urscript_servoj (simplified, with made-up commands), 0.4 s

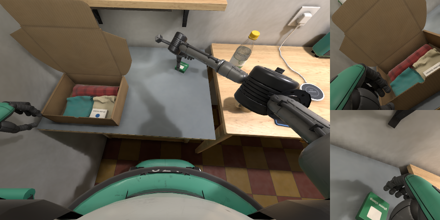R joints 69 9 -72 51 18 -72 82, 680 -97 47, 6 -4 -100, 85 -53 7, 82, tips 15 -2 125, 21 95 126, 4 96 125, -13 96 122, -27 94 108. L joints 82 139 -108 138 90 -10 -16, 291 438 157, 26 -1 -96, -96 7 -26, 19, tips 15 -30 124, 21 -64 125, 4 -64 125, -13 -64 122, -28 -66 109. Torso joints 234. Base. Head 0 55. Camera 128 0 545, 46 0 -89, 0 -100 0
right: servoj([1.1975, 0.1484, -1.2558, 0.8955, 0.3169, -1.2591, 1.4312])
right: rq_move(38)
right: set_thumb([0.015, -0.002, 0.125])
right: set_index([0.021, 0.095, 0.126])
right: set_middle([0.004, 0.096, 0.125])
right: set_ring([-0.013, 0.096, 0.122])
right: set_little([-0.027, 0.094, 0.108])
left: servoj([1.4276, 2.4239, -1.8847, 2.4051, 1.5733, -0.1742, -0.2812])
left: rq_move(206)
left: set_thumb([0.015, -0.030, 0.124])
left: set_index([0.021, -0.064, 0.125])
left: set_middle([0.004, -0.064, 0.125])
left: set_ring([-0.013, -0.064, 0.122])
left: set_little([-0.028, -0.066, 0.109])
set_torso([0.234])
set_base([0.000, 0.000, 0.0000])
set_head([0.0012, 0.9592])

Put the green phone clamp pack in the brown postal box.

right: servoj([1.2083, 0.0949, -1.2438, 0.7802, 0.3353, -1.2046, 1.3996])
right: rq_move(36)
right: set_index([0.021, 0.096, 0.126])
right: set_middle([0.004, 0.095, 0.125])
right: set_ring([-0.013, 0.095, 0.121])
right: set_little([-0.028, 0.096, 0.106])
left: servoj([1.4279, 2.4237, -1.8850, 2.4047, 1.5746, -0.1743, -0.2825])
left: rq_move(205)
left: set_ring([-0.012, -0.063, 0.122])
left: set_little([-0.027, -0.066, 0.109])
set_base([0.000, 0.000, -0.0001])
